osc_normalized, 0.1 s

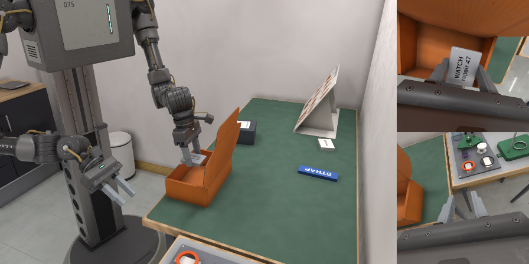R 528 -198 951, 79 21 -58, 26 -97 0, 34. L 530 78 953, 20 6 -98, 30 -95 0, 58. Base. Camera 1149 -557 1476, -62 66 -43, 74 67 -3

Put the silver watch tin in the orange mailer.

[0.000, 0.000, 0.000, 0.000, 0.000, 0.000, 0.38, 0.000, 0.000, -0.063, 0.000, 0.000, 0.000, 0.00, 0.000, 0.000, 0.000]
